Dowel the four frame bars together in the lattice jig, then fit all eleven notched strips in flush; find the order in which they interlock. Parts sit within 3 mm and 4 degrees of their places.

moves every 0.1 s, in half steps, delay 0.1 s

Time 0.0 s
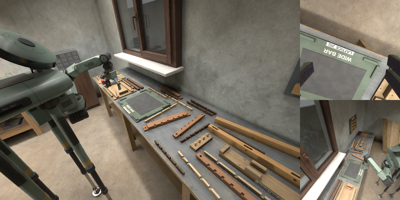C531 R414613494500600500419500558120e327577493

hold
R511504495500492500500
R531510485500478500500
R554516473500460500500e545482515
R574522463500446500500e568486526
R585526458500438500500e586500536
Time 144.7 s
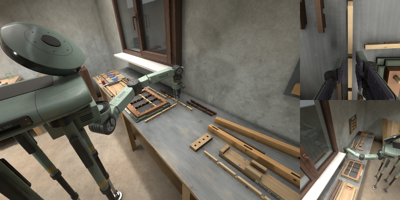C531 R542656505500600500416500446021e458605472

R500536500
R500534500
R500524500
R500516500
R502508499
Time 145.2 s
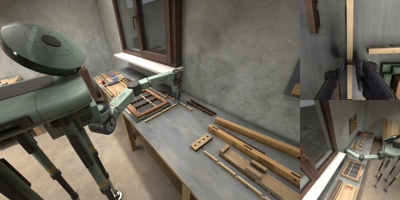C531 R542664506500600500416500446021e458609473

hold
hold
R500500500500500500479
hold
hold
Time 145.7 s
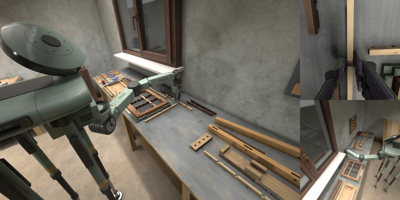C531 R542664505500600500416500446013e458609473

hold
hold
hold
hold
hold
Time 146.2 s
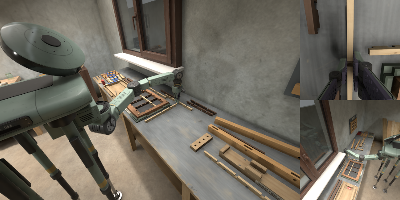C531 R542664505500600500416500446009e458609473

R500474500
R499444498
R496410498
R488396496
R457414480
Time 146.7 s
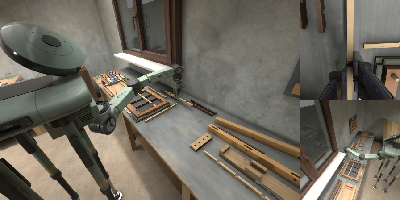C531 R541647505500600500416500445009e458600472

R420450463e404482532
R395478460
R387494467
R382502489e376482514
R379504514e382478503
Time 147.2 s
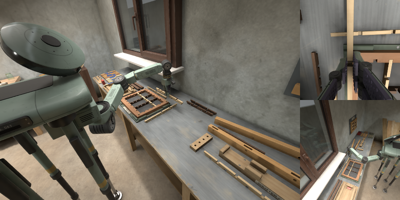C531 R515640497500600501416501446009e428596479

R380502535
R387502542
R385502535
R380502523
R377500511
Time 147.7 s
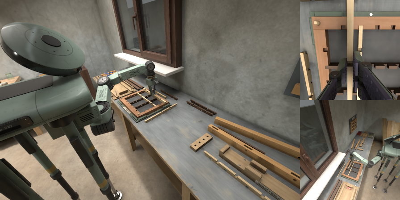C531 R483640506500600501416500446009e399596477

R378500506e394492463
R381500502e399476452
R382504501e407486450
R397528501
R420550501
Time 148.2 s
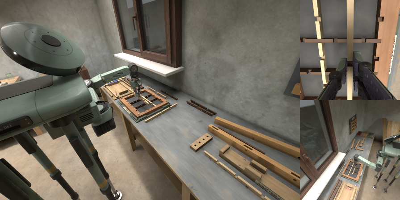C531 R452643506500600501416501446009e373595465

R453556501
R484548501
R500528500
hold
R500500500
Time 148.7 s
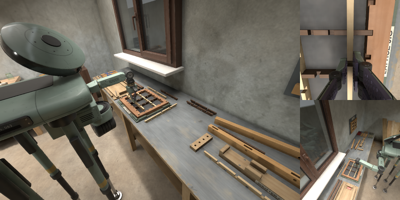C531 R446652506500600500416500446009e368600462

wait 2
R500502500
R500506500500498500500
R500510500
R500510500
R500510500
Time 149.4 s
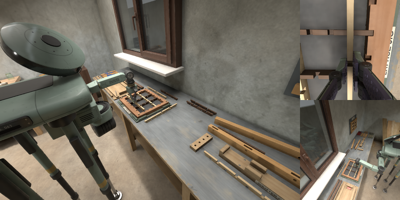C531 R446654506500600500417500445009e367601463

R500512500
R500512500
R500512500
R502508499
R504504500
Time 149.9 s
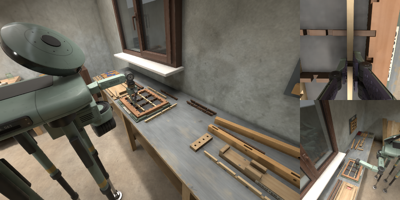C531 R446657507500600500417500445009e367602463

R503502501
R499500503
R498500501
R496502498
hold
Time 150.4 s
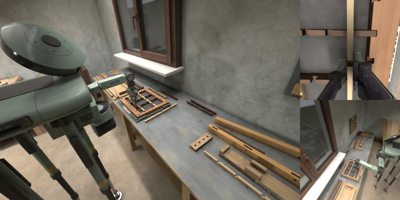C531 R446657507500600500417500445009e367603463

R501502497
R502504499
R500506500
R500510500
R500514500
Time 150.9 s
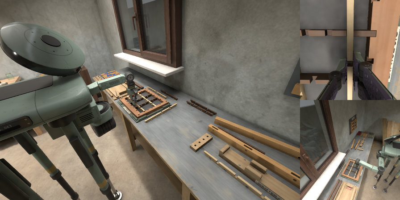C531 R446657506500600500417500445009e367603463

R500520500
R500520500
R498516501
R498522501
R498524501
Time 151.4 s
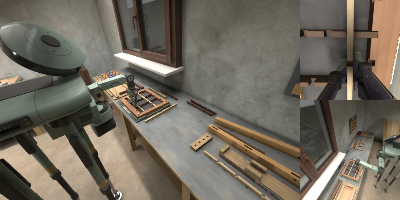C531 R446660506500600500416500445009e367604463

R498522501
R501502502
hold
hold
hold
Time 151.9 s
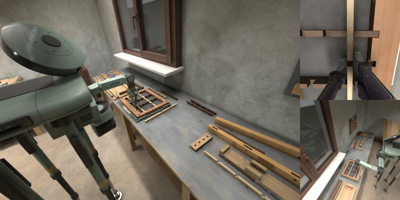C531 R446660507500600500417500445009e367604463

hold
hold
R501502502500500500510
R501504502500500500509
hold
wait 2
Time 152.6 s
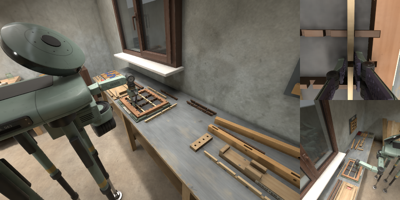C531 R446661507500600500417500445018e367604463

hold
hold
R500474500
R502444499500500500503
R519420493
R544418484
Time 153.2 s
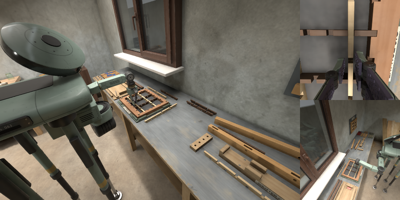C531 R447653506500600500417500445021e369599463

R578444474
R604478466
R615500461
R615502461
R615500461
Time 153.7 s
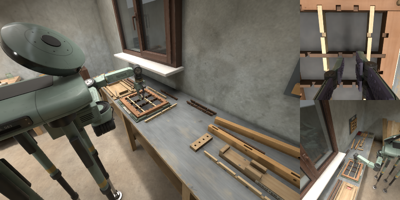C531 R471643498499600500417499445021e388593472

R614500459
R615502458
R612502460
R611500463
R615498461
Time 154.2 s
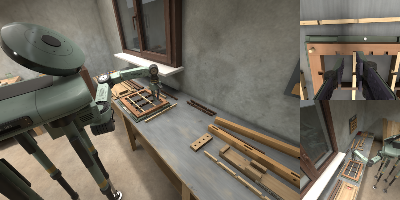C531 R502643487499600500417499445021e416591478

R617500460
R615500461
R613502462
R615502461
R610506461
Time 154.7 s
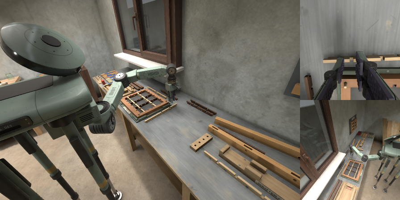C531 R533643477499600500417499445021e447591474

R603510464
R574522475
R542528488
R516520499
hold
